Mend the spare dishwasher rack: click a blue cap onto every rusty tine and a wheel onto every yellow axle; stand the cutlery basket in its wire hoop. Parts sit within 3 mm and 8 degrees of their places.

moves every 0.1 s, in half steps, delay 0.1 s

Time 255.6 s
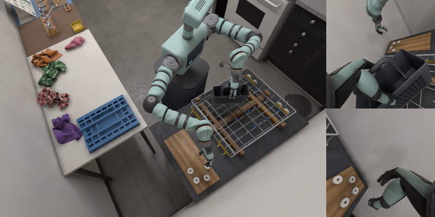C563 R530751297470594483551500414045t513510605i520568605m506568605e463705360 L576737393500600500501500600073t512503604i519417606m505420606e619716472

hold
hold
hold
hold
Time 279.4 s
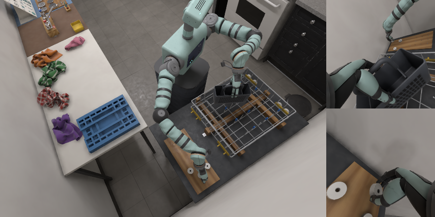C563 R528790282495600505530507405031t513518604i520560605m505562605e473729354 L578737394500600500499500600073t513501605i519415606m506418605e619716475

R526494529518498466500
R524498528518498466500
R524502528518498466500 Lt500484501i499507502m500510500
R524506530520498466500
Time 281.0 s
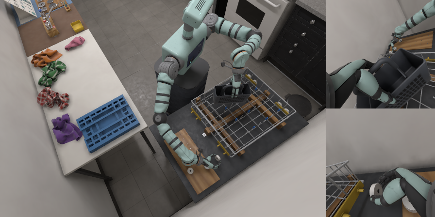C563 R555796306575541552549517415031t513518604i520560605m505561605e469757362 L578737394500600500499500600072t513502605i519415606m506418605e619716475

R536502529e520528510
R524496520502500498500
R508494509
hold
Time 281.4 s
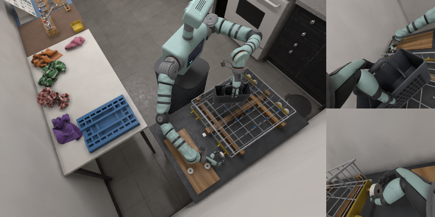C563 R561797311577534554551517416031t513517605i520560605m505562605e472765365 L578737394500600500499500600072t513502605i519415606m506418605e619716475

hold
hold
R502494500
R504494497
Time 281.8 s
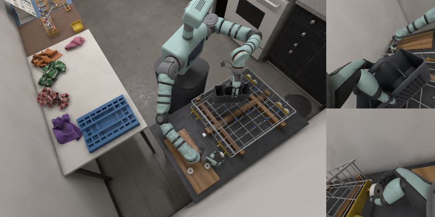C563 R561797311577534554551517416031t513517605i520560605m505562605e472765365 L578737394500600500499500600072t513502605i519415606m506418605e619716474

R504494501
R503494505
R505496507
R510496510
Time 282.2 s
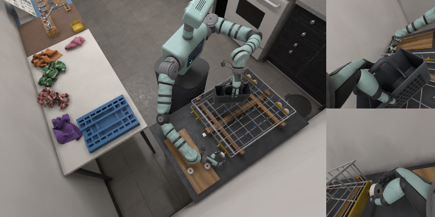C563 R562796310577534554551517416031t513517605i520560605m505562605e473765365 L578737394500600500499500600072t513502605i519415606m506418605e619716475

R515496513
R517496513t501509498i500496499m500495498 Lt499484501i501506502
R513496512t500503500i500499500m500498500
R508496509t500499500i500501500m500501500
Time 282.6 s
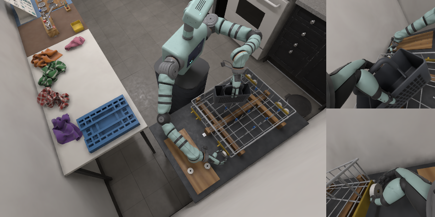C563 R565796312577534554551517416031t513517605i520560605m505562605e474765365 L578737394500600500499500600073t512502605i520415606m506418605e619716474

Rt500499500i500502500m500501500
Rt500498500i500502500m500502500
Rt500498500i500503500m500502500
Rt500496500i500505500m500505500
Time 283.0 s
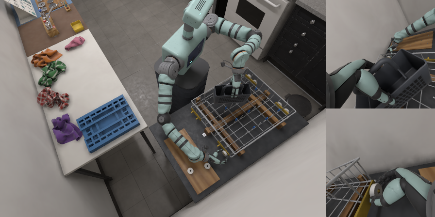C563 R566797313577534554551517416035t513515605i520562605m506564605e474765365 L578737394500600500499500600073t511502605i520416606m506418605e619716474

Rm500503500 Lt502483501i499506501
R492494500t500498500
R482494493t500502500i500499500m500499500
R480496492498502500500t500508500i500493500m500493500
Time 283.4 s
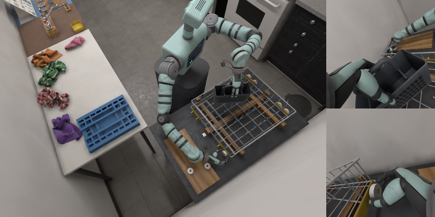C563 R565796312577534554551517416042t513512605i520566605m506567606e474765365 L578737394500600500499500600073t512503605i520416606m506419605e619716474

R485498495498504500500t500513500i500488500m500488500
R490498500498506498500i500488500m500488500
R495498503496508499500t500505499i500497499m500497499
R496500503496508501500t500501500i500497500m500498500
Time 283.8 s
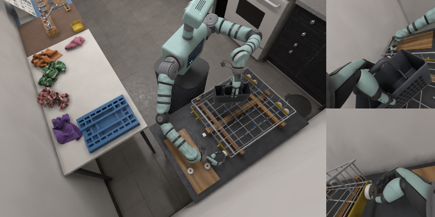C563 R562797311579534550548516414019t513524605i520555606m506556606e472766366 L578737394500600500499500600073t512503605i520416606m506419605e619716474

R496500503496508501500t500501499i500498499m500498499
R496500503496508499500t500508498i499494499m500494499
R498500502496508499500t500501500i500499500m500499500
R501498504t500505499i499498500m500498499
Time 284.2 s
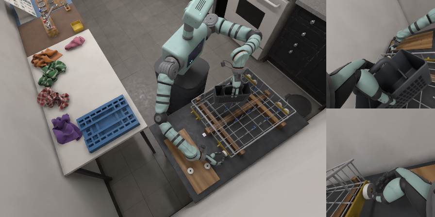C563 R561798310583536544542513410012t513528603i520551605m506552605e468767367 L578737394500600500499500600073t512503605i520416606m506419605e619716475

R503496505500502500500t500498501i500502501m500501501
R504496507t500503499i500498499m500497499
R505496507t500498501i500501501m500500501
R510496508i500501500
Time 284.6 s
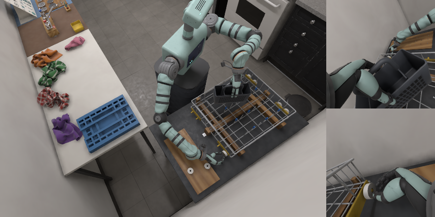C563 R562798311583536543541513410011t513528604i520551605m506552605e468767367 L578737394500600500499500600073t512503605i520416606m506419605e619716474

R515496511
R515494513
R520496516t501498500
R522496518t501497501
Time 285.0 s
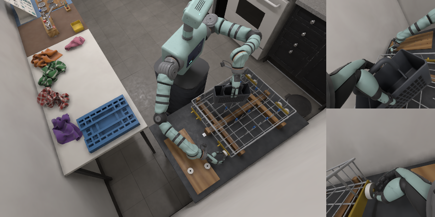C563 R564798312583536543541513410013t511528604i520553605m506553605e469767367 L577737393500600500499500600073t512503605i520416606m506419605e619716474

R524496518i501500500
R524498518t502496502
Ri501499501
Rt503495502
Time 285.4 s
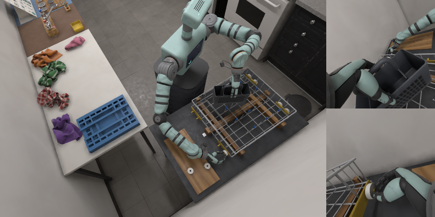C563 R564798312583536543541513410012t511528604i520553605m506553605e469766367 L577737393500600500499500600073t512503605i520416606m506419605e620716475

R524498518 Lt502482501i499505501
Rt504494501
Rt505494501
R529498523t505494501i501501500
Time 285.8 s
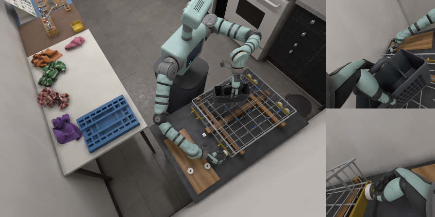C563 R564798312583536542540513409012t511527604i520552606m506553605e469766367 L577737393500600500499500600073t513503605i519416606m506419605e620716475

Rt506494501
hold
Rt507494502
Rt507493502i501502501
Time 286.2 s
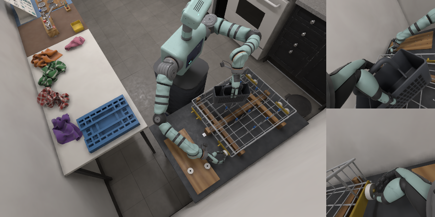C563 R564798312583536542540513409013t511527603i520552605m506553605e469766367 L577737393500600500499500600073t513503605i519416606m506419605e620716475

Rt508492502i501504501m500502500
R518498517t508485502i502510501m500507500
R499498504t509477501i502518500m500513500
R480494494497498505500t510471500i502523500m500514500
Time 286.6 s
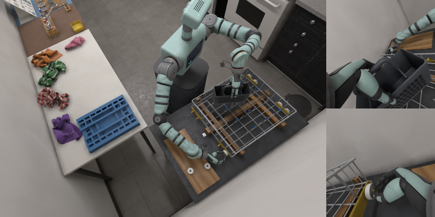C563 R564798312583536543541513410017t512527604i520555605m506556605e469766367 L578737393500600500499500600073t514503605i519416606m506419605e620716475

R464486485494498509500t508471499i499513499 Lt500483501
R460482482489498516500t500491499i498502500
R468486484484496524500t495506500i498496500
R480486490482496530500t495511501e491442475
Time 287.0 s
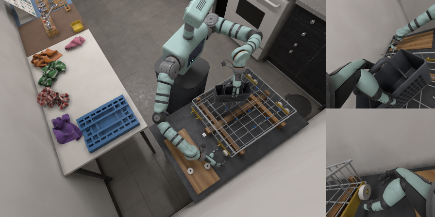C563 R558796308578546542541511410057t519500604i520571605m506568605e466763366 L579737394500600500499500600073t513503605i519416606m506419606e620716475

R487486494482496532500t496508500i500498500e493436475
R489484496482496532500t497504500
R491482496480494531500t498502500
R489482496480494531500
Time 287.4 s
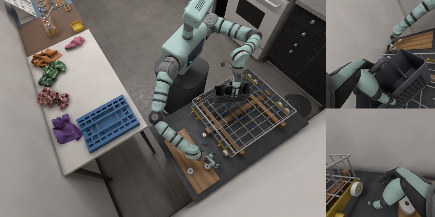C563 R554795306561571535542508410046t513510604i520568605m506568605e463747360 L578737394500600500499500600073t513503605i519416606m506419606e619716475

R487484496482496530500
R489484496482496530500
R489482496482496532500 Lt499482501i500505501
R489484496480496533500
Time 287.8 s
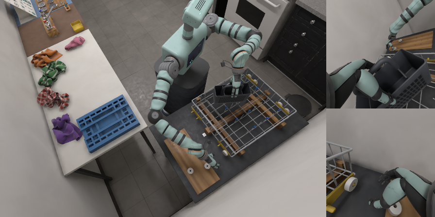C563 R551793304545586526543505410046t513510605i520568605m506568605e464740358 L578737394500600500499500600073t513503605i519416606m506419606e619716475

R491486498480494531500
R489486496482494530500
R489486496482496532500
R489488496482496532500
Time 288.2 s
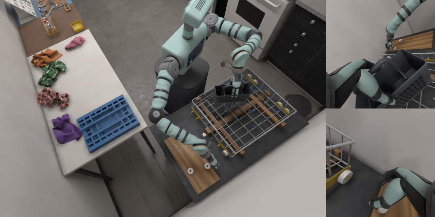C563 R548791301519597512546502411046t513510605i520568605m506568605e467734356 L578737394500600500499500600072t512503605i520416606m506419605e619716475

R489490496482494530500
R489492496480494531500
R487494496480496531500
R489496498482496530500
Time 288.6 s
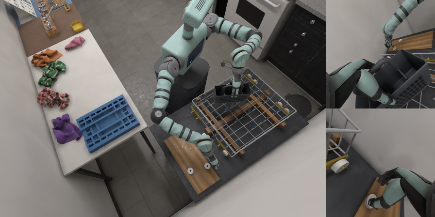C563 R545790300499600500549501413046t513510605i520568605m506568605e469732355 L578737394500600500499500600072t512503605i520416606m506419605e619716475

R487498496482496532500
R487502494482496530500 Lt502483501
R487508494483496528500
R489520498487496519500
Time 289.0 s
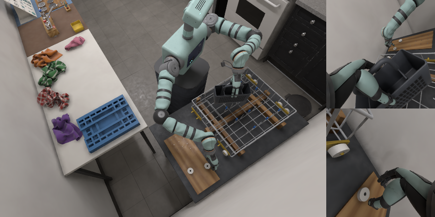C563 R542791297476596486551500414046t513510605i520568605m506568605e473733355 L578737394500600500499500600073t512503605i520416606m506419605e619716475

R492534500
R496530503498500502500
R498512502
hold
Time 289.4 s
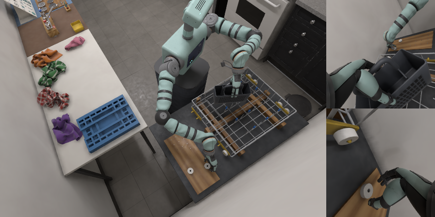C563 R540797297470594482552500415046t513510605i520568605m506568605e475736355 L578737394500600500499500600073t513503605i520416606m506419606e619716475

hold
hold
R501502504
R501512504
R499518504
